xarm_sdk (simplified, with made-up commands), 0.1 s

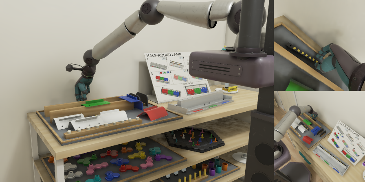R 712 320 43, -14 -1 -99, 99 10 -14, 19, tips 15 29 124, 24 64 126, 6 64 125, -10 40 66, -21 39 60. Base. Camera -451 745 369, 82 -53 -22, -54 -84 1
arm.set_servo_cartesian([711.6, 319.7, 42.8, -172.1, 0.1, 95.6])
arm.set_gripper_position(173)
arm.move_thumb(14.8, 29.5, 124.5)
arm.move_index(23.5, 63.9, 125.7)
arm.move_middle(6.3, 64.0, 125.1)
arm.move_ring(-10.1, 40.3, 65.6)
arm.move_little(-21.3, 39.1, 59.8)
base.move(0.0, 0.0, 0.0)

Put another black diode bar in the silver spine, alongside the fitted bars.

arm.set_servo_cartesian([710.8, 318.4, 42.7, -172.1, 0.1, 95.5])
arm.set_gripper_position(177)
arm.move_thumb(14.9, 29.3, 124.5)
arm.move_index(23.5, 63.4, 124.8)
arm.move_middle(6.3, 64.7, 125.8)
arm.move_ring(-10.4, 40.4, 65.1)
arm.move_little(-20.7, 39.0, 59.2)
base.move(0.0, 0.1, 0.0)
